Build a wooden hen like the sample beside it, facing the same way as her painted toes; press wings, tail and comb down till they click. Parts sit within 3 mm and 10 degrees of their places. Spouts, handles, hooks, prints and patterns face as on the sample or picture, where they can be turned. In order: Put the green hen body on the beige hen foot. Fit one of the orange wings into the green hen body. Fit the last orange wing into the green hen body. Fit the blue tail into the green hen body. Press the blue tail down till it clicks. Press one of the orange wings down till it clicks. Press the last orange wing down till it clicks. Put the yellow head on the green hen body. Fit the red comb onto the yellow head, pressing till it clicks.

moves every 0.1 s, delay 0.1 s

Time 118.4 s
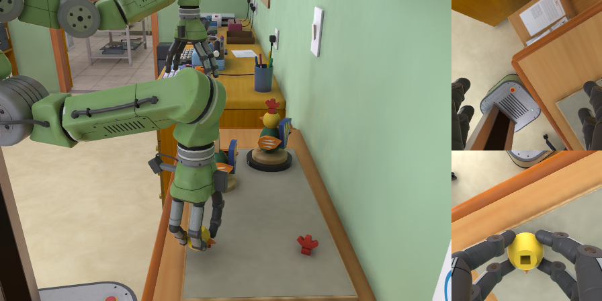C526 R487611393500600500534500594021t519480646i518518646m482518646r482480646e411557403 L473576540500600500585500447126t518574647i518426647m482426647r482574647e405534509

R502477528501458500500t499512495i500482493m500482493r500518493
R502477530501455500500t499514495i500480492m500480492r500520492
R502477530501453500500
R503477530500453500500t500514494i500479491m500480491r500521491
R503477530500453500500i500480491
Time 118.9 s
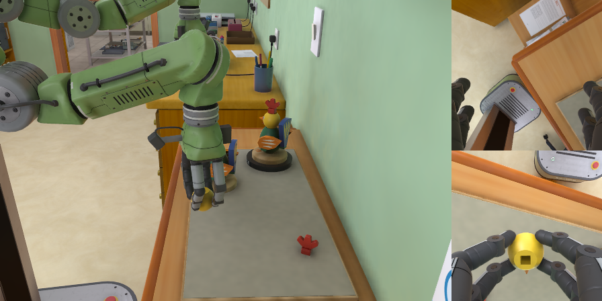C526 R489599407500600500459500591021t519481646i518517646m482518646r482480645e413552404 L473576540500600500585500447126t518574647i518426647m482426647r482574647e406534509

R503476530501453500500
R502477529501454500500
R503477529501454500500i500479491
R503477530501453500500m500479492
R503477530501453499500
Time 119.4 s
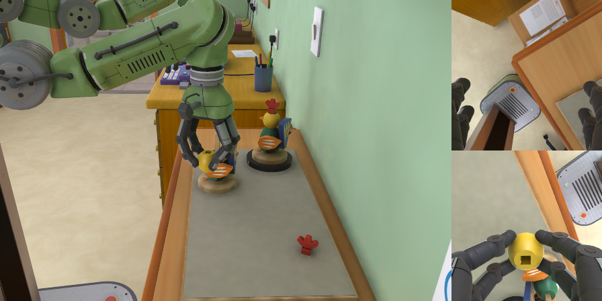C526 R490589421500600500408500539020t519481645i518517646m482517645r482480645e417543406 L473576540500600500585500447126t518574647i518426647m482426647r482574647e405534509

R502477530501453499500e512488508
R502478530501453499500e514492509
R503482530500453500500e515494510
R503487530500453500500e514494511
R502494529501453500500e512494510
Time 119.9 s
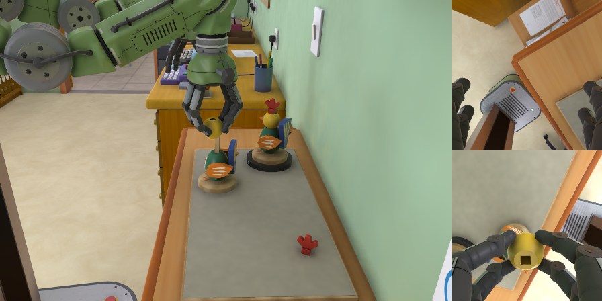C526 R492577439500600500413500451020t519481645i518517646m482517646r482480645e423537410 L473576540500600500585500447126t518574647i518426647m482426647r482574647e405534509

R502499529501454499500e509496510
R502506527501457499500
R502511524501461499500
R501512518501471499500
R500509511501482499500
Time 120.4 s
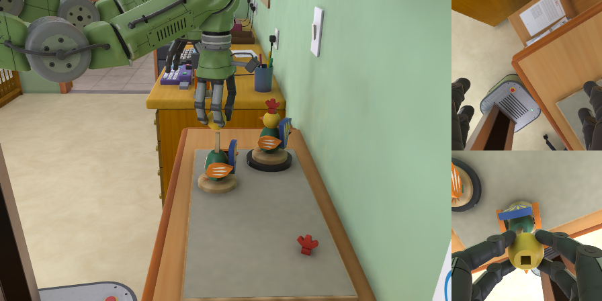C526 R494579453500600501471501404020t519481645i518517646m482517646r482480645e428535416 L473576540500600500585500447126t518574647i518426647m482426647r482574647e405534509

R499505504501492500500
hold
hold
hold
R500499500t499514495i501479491m501479491r501521492
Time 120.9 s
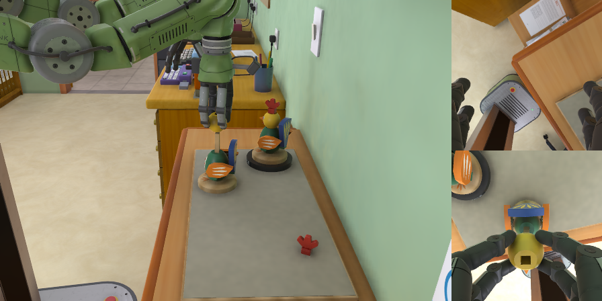C526 R494581455500600502481501402020t519481645i518517646m482517646r482480645e429536417 L473576540500600500585500447126t518574647i518426647m482426647r482574647e405534509

R500500500
R500501499
R500503499500499500500
R500506499
R499507499i501480492m501480491r501521492
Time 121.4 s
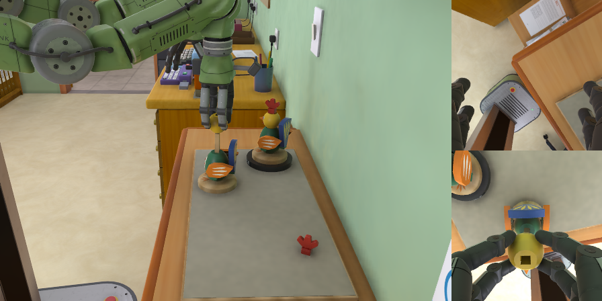C526 R494582455500600502482501402020t519481646i518517646m482517646r482480645e429536417 L473576540500600500585500447126t518574647i518426647m482426647r482574647e405534509

R499505499
hold
hold
R499500499t499513495i501480492m501481492r501520492
Rt499511496i501484494m501484494r501517494
Rt499508497i501487495m501487495r501513495
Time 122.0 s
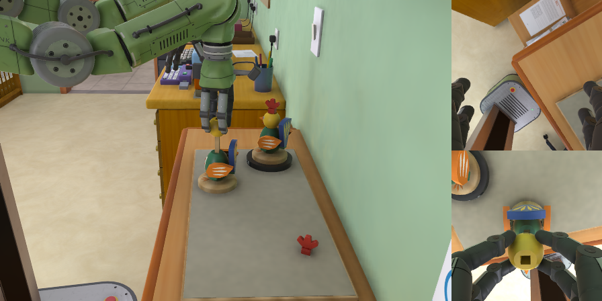C526 R494584455500600502482501402021t519481646i518517646m482517645r482480645e429537417 L473576540500600500585500447126t518574647i518426647m482426647r482574647e405534509

Rt499509497i501487495m501487495r501514495
Ri501487495m501487495r501514495
Ri501486495m501486495r501515495
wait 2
R499503499
R499507499
R499514499
R500518499
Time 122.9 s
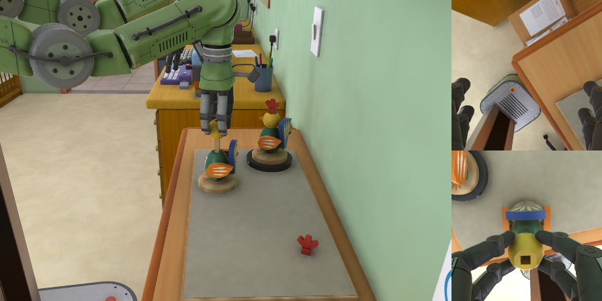C526 R494585455500600501482501402021t518480646i518517646m482518646r482480645e429538416 L473576540500600500585500447126t518574647i518426647m482426647r482574647e405534509

R500520499
R499517499t500511496i501485494m501485494r501516494
R499511499i501485494m501485494r501516494
R499505500t500510497i501486495m501486495r501515495
R500501500t499510496i501486495m501486495r501515495
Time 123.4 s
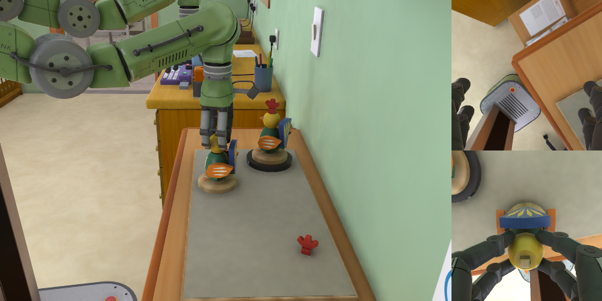C526 R494595455499600501482501402021t519480646i518517646m482518646r482480645e428542416 L473576540500600500585500447126t518574647i518426647m482426647r482574647e405534509

Rt499511496i501485494m501485494r501516494
Rt499512495i501483493m501483493r501519493
Rt500514495i501480492m501480492r501521492
R499501499t500511496i501485494m501485494r501516494
Rt500503499i500495498m500495498r500505498
Rt500499500i500501500m500501500r500499500
Rt500498500i500501500m500501500r500498500
Rt500498500i500502500m500502500r500498500
Rt500498500i500502500m500502500r500498500
